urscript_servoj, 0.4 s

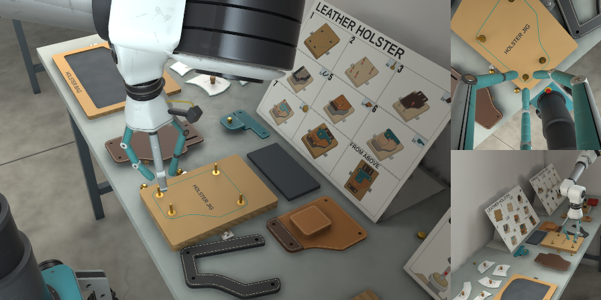R joints 90 45 -122 122 -113 61 70, 344 -138 74, 7 3 -100, -97 -25 -7, 31, tips 0 -23 199, 18 10 199, -19 11 199. Torso joints 408. Base. Camera 132 -782 704, 36 67 -64, 88 -47 0
servoj([1.5772, 0.7835, -2.1289, 2.1372, -1.9754, 1.0727, 1.2141])
rq_move(210)
set_thumb([0.000, -0.023, 0.199])
set_index([0.018, 0.010, 0.199])
set_middle([-0.019, 0.011, 0.199])
set_torso([0.408])
set_base([0.000, 0.000, 0.0000])

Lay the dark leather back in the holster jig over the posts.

servoj([1.5744, 0.4321, -2.0831, 1.9504, -1.8147, 1.0900, 0.8102])
rq_move(135)
set_thumb([0.000, -0.050, 0.199])
set_index([0.044, 0.025, 0.199])
set_middle([-0.043, 0.025, 0.199])
set_base([0.000, 0.000, -0.0003])
